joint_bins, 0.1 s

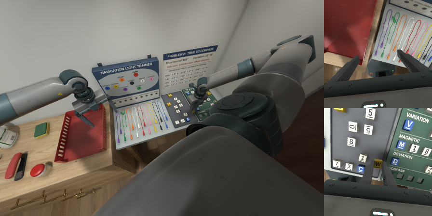R joints 45 93 -91 120 65 -50 54, 299 -552 56, 0 0 -100, -32 -95 0, 25. L joints 86 14 -95 98 -95 84 -95, 559 -21 222, 0 0 -100, 0 -100 0, 128. Torso joints 855. Base. Camera 109 -52 750, 43 -39 -81, -67 -74 0

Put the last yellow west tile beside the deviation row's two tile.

135 133 119 119 138 134 113 0 128 128 128 128 128 128 128 255 128 128 128 128
